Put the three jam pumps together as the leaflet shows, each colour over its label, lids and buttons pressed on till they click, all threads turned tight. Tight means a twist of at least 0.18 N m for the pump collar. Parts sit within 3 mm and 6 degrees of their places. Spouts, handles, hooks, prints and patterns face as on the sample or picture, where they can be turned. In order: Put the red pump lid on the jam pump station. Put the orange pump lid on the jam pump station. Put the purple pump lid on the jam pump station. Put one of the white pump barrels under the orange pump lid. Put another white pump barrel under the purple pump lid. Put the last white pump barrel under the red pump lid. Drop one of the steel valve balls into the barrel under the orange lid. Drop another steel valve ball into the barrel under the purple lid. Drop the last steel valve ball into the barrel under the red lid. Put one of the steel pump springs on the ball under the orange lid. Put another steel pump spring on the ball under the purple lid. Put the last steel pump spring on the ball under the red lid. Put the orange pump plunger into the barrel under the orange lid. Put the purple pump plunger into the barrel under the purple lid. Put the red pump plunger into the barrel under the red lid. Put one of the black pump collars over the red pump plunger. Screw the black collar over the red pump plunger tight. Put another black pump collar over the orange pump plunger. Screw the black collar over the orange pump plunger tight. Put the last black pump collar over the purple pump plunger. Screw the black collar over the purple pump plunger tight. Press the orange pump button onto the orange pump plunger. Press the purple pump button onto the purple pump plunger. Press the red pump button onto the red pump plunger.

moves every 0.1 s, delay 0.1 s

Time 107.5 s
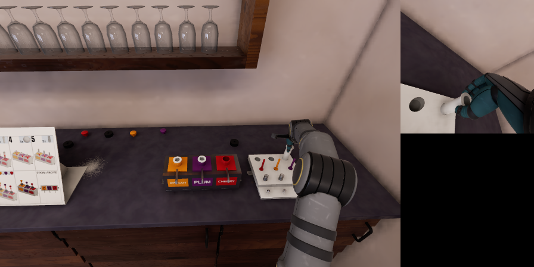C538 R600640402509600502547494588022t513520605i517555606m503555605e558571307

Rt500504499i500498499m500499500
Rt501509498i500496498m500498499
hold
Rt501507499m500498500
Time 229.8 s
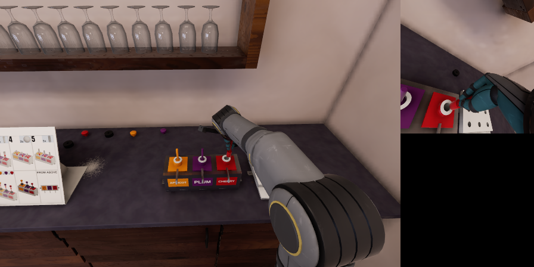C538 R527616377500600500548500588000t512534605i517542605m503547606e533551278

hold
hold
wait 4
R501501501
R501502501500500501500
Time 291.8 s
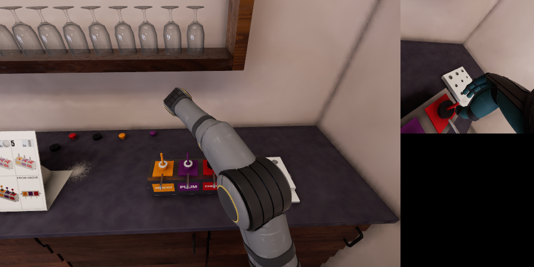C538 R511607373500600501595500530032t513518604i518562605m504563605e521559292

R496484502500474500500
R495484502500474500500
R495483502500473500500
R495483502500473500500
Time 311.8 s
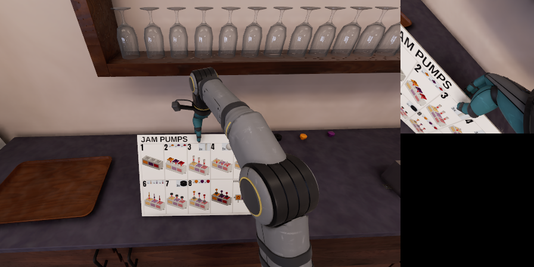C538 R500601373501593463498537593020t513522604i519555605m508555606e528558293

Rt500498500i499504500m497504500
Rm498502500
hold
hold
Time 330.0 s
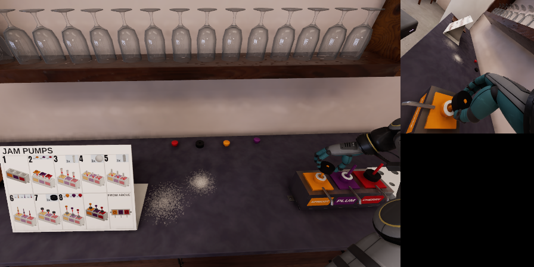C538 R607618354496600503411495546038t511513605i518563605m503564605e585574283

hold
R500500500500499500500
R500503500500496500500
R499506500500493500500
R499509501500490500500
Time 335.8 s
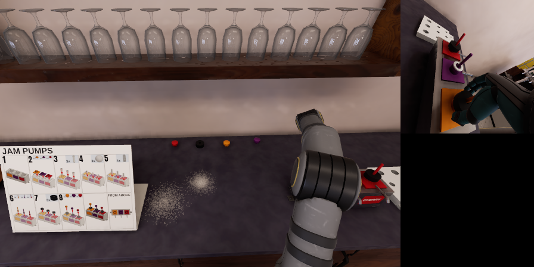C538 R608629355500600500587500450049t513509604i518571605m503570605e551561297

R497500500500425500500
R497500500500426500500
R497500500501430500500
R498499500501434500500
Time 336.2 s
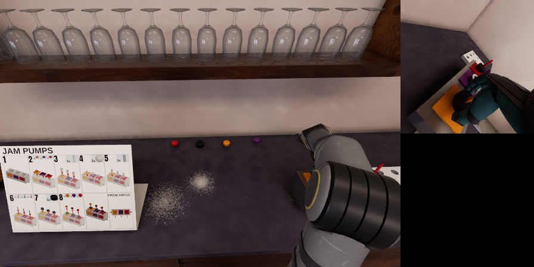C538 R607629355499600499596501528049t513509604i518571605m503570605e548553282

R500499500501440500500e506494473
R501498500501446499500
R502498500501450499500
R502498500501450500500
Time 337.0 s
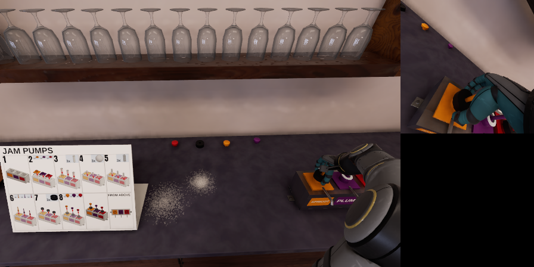C538 R607629354500600498506502600049t513509604i518571605m503570605e559554274

R501498501502425501500
R502499499501425501500
R502500498501425501500
R502500498500427500500t500504500i500497500m500497500
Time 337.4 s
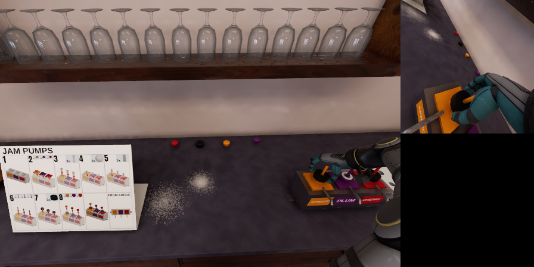C538 R607628355500600500432500573049t513509604i518571605m503570605e577565279

R502501499500436500500t500505500i500495500m500495500
R502501499500449500500t500505500i500495500m500495500
R500501499499467501500t500505500i500495500m500495500
Rt500499500i500500499m500495500
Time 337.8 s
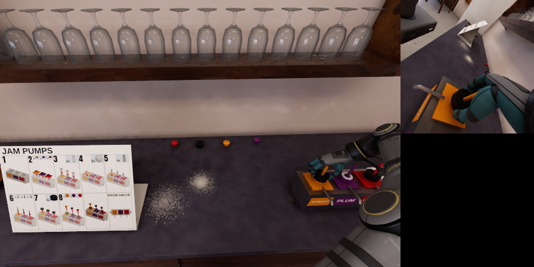C538 R607628354500600501402500521041t513513604i518567605m503566605e585579291

Rt500501500i500499500m500499500
Rt500506499i500496499m500499499
Rt500513498i500492499m501498499
R500499500t501514498i500491499m501496499
Rt501514498i500491499m501495499
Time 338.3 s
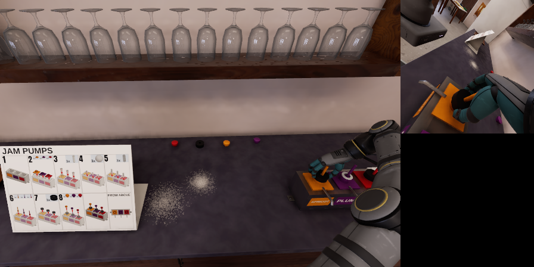C538 R607629354499600500401500515038t513514604i518565605m503565605e585581292

hold
R500499500500503500500
R500499500501514499500m500495499
R499499500500528499500
R499499500500546499500
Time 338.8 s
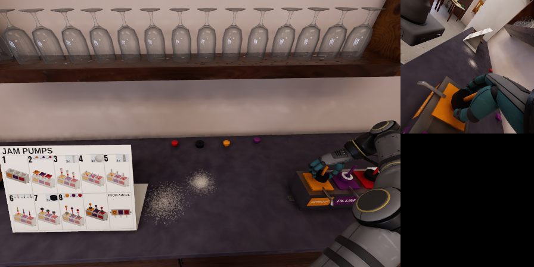C538 R607629354500600500403500526038t513514604i518565605m503565605e585578290

R498499501500560500500
R498499501500570500500
R498500501500574500500
R499500501500576500500
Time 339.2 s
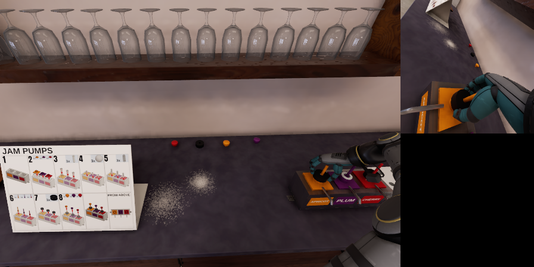C538 R607629355500600499442501581038t512513604i518564605m503564605e575563278

R499500501501575500500
R499500501501572500500
R499500501500569499500t503515498i499493499
R499500502500563499500
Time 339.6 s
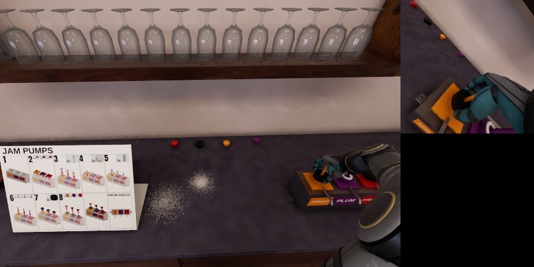C538 R607629354500600499517501599038t512514604i518564605m503564605e558553274

R499500502500558499500e465493506
R499500503501553500500
R499500503501552500500e478499515
R500500503500554499500
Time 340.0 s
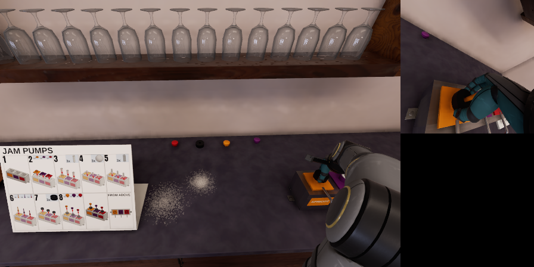C538 R607629354498600500571502571038t512514604i518565605m503565605e548551276

R500500503500558498500
R501500503499564497500
R502499503499570497500
R502499503498574498500
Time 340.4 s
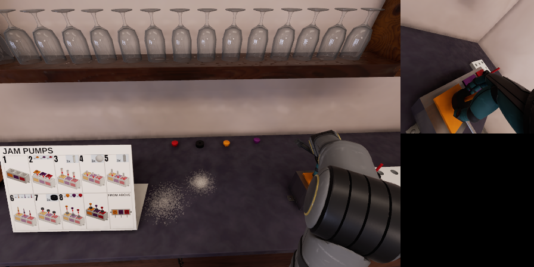C538 R607629355498600501599502513038t512514604i518565605m503565605e546554285

R502500503498576498500
R502500502498576499500
R501500502498572499500t503510499i500495500m500497500
R501500502498563499500t501503500i500499500m500499500
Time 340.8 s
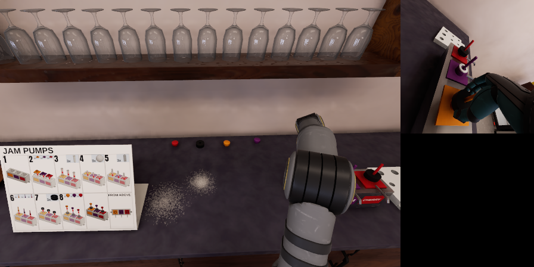C538 R608629355499600501578501437038t511513605i518564605m503564605e548564303

R501500502498549499500t501500500i500501500m500501500
R500500501499531500500t501499500i500502500m500501500
R499500501499516500500t501498500i500502500m500502500
Rt500497500i500503500m500502500
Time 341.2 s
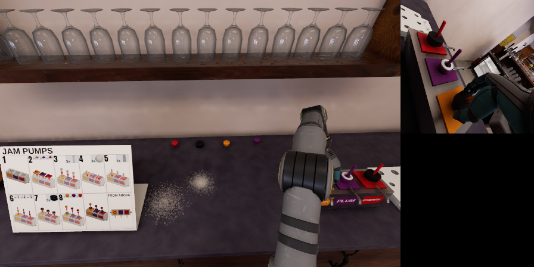C538 R608629355500600500544500410042t512512605i518566605m503567606e552573311

Rt500496500i500504500m500504500
hold
Ri500501500m500502500
R500500500500496500500t501499500
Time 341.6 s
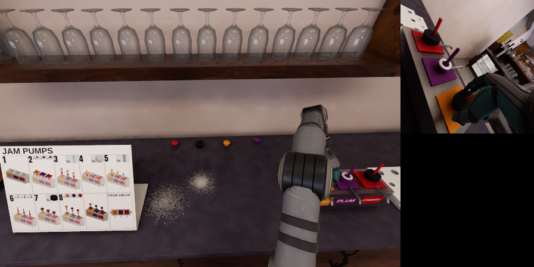C538 R608629355500600500542500409049t512509605i518570605m503570606e553574311

R500500500500485500500m501500500
R500500500500470500500
R500499500500452500500
R499499501500438500500i500501500
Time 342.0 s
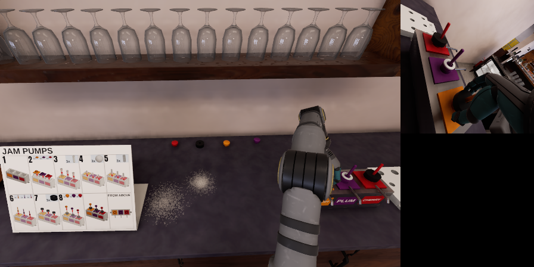C538 R608629355500600500563500423049t513508605i518570605m504570606e549568307

R499499501500430500500
R498499501500426500500
R497500500500425500500
R497500500500426500500
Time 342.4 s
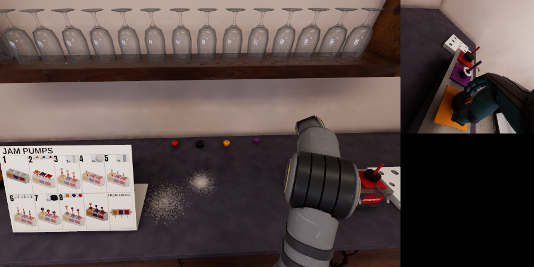C538 R608629355499600500599501489049t513508605i518570605m504570606e545556291

R497500500501430500500
R498500500501435500500
R499499500501441500500e511494472
R501499500501447499500
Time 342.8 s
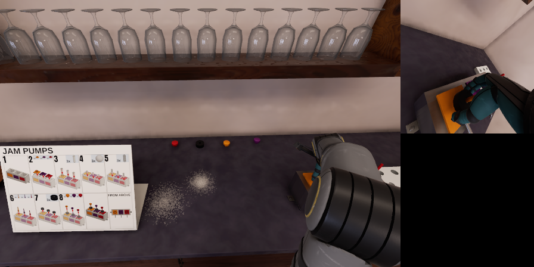C538 R606630355498600499581502558049t513508605i518570605m504570606e546552279

R503498500501450499500e520500485
R503499500501449500500
R502498500501445500500
R501498501502440501500
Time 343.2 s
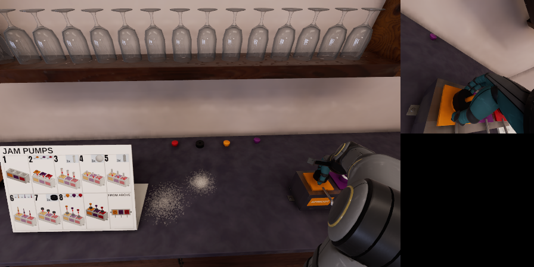C538 R607630354500600497539502592049t513508605i518570605m504570606e553552275

R500498502503433501500
R501498501503428501500e554524508
R501498501502425501500
R502499499502424501500
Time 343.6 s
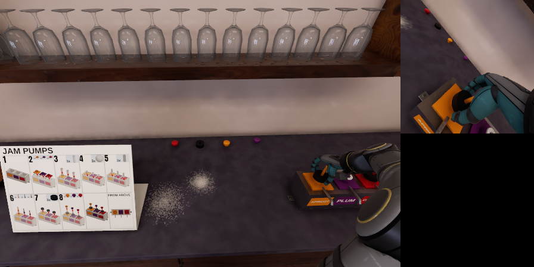C538 R606629355500600499467501594049t513508605i518570605m504570606e567558277

R502500499501425501500
R502501499500427501500t500503500i500497500m500496500
R502501499500436500500t500504500i500495500m500495500
R501501499500449500500t500504500i500495500m500495500
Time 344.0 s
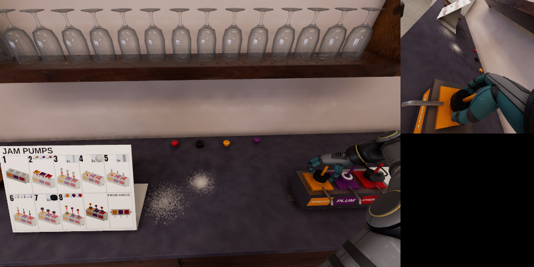C538 R607629355500600500409500542045t513510605i518568605m504567606e582573287

R501500498499468500500t500504500i500495500m500494500
Rt500504500i500498500m500494500
R500499499499494500500t500504500i500500499m500499500
R500500499500501500500i500497500m500498499
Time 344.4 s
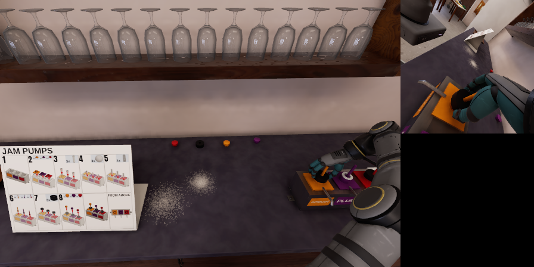C538 R607629354500600500401500516040t513513605i518566605m503564606e584580293

R500500500500513500500t501508498i500494499m500497498
R500499500500528500500t501513498i500490499m500494498
R499499500500547500500
R499499500500561500500t502514498i499490499m500493499
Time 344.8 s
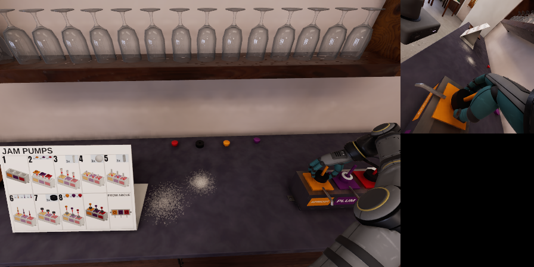C538 R607629354500600500407500537038t512514604i518565605m503564605e583574288

R499499500500570500500t502512498i499492499m500494499
R499500500500574500500t501510498i499494499m500496499
R499500501500576500500t501512498i500493499
R499500501500576500500t502514498
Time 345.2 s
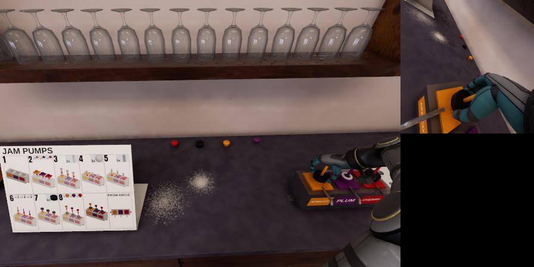C538 R607629355500600499459501591038t512513604i518564605m503563605e570559278

R499500501500573500500t502515498i500492499m501496499
R499500500500569500500t503515498
R499500501501563500500
R499500501501557499500m500495499e466493504
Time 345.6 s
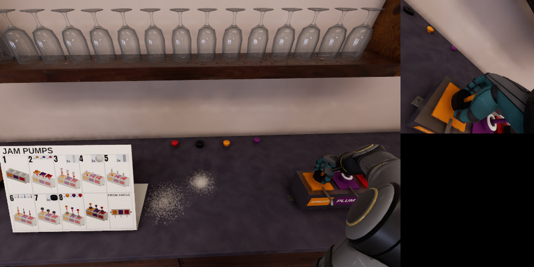C538 R607629354499600498534502594038t512514604i518564605m504564605e554552275

R498500502501552499500
R498500503500551499500e477499514
R499500503500553499500
R500499503500557499500
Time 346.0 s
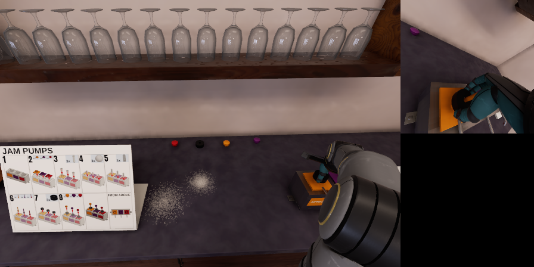C538 R607630355498600500579502561038t511514604i518565605m503564605e547552278

R501499503500564498500
R501499503499570498500t505513498m500493499
R501499503499574498500e493524555
R501499503499576498500
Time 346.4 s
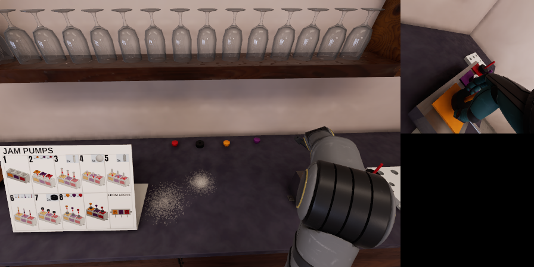C538 R608629355498600501600502495038t512513605i518564605m503563605e545555290

R501499503499576498500
R501500503499573499500t503510498i499494499m501497499
R500500502499564499500t501503500i500499500m500499500
R500500502499551500500t501500500i500501500m500501500
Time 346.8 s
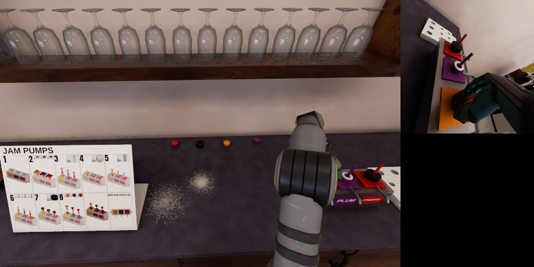C538 R608629355500600501567501426039t511512604i517564605m503563605e547567307

R500500502499533500500t502499500i501502500m500501500
Rt502498500i500502500m500501500
Rt501498500i500502500m500501500
Rt500496500i500504500m500505499
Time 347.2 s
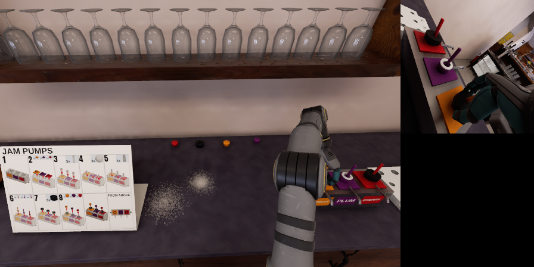C538 R608630355500600500543500410043t512511604i518566605m503566606e551574312

Rt500497500m501505499
Rt500499500
R500499500500497500500m501501500
R500499500500487500500
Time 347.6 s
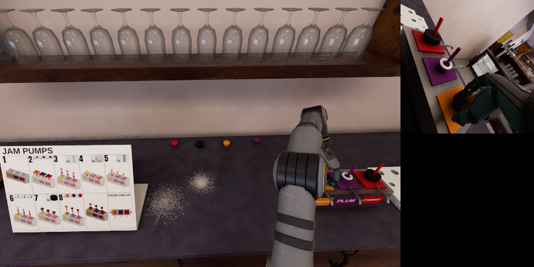C538 R608630355500600500543500410049t512508604i518570605m504571605e551574312

R500499501500472500500
R499499501500454500500
R499499501500439500500
R498500500500430500500
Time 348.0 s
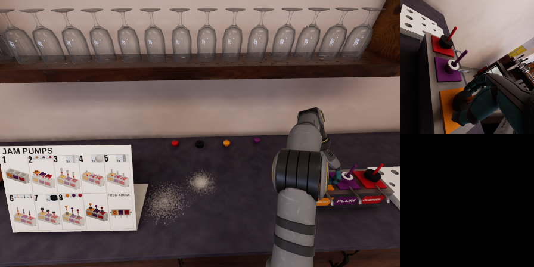C538 R608629355500600500575500433049t512509604i518570605m504571605e546566305

R498500500500426500500
R497500500500425500500
R497500500500426500500
R497500500500430500500
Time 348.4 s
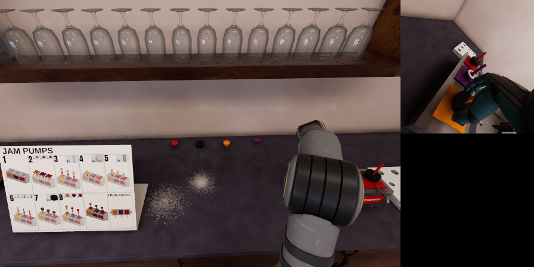C538 R607630355499600500600501507049t512509604i518570605m504571605e544555288

R498500500501435500500
R499499500501441500500e514493470
R501499500501446499500
R502498500501449499500e520500484
